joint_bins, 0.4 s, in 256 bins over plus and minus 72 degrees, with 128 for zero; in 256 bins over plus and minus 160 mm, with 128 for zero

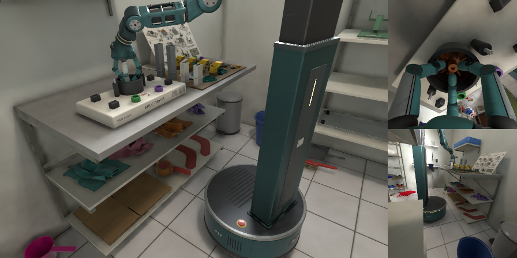R joints -61 32 53 -28 -53 -139, 372 436 893, 3 -3 -100, -87 -49 -1, 26, tips 0 -25 152, 18 10 150, -17 10 150. Torso joints 818. Base. Camera -515 821 1199, 67 -54 -50, -64 -77 -2

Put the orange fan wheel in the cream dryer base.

128 127 133 129 124 126 102 128 127 129 131 129 129 125 130 128 128 128 128 128
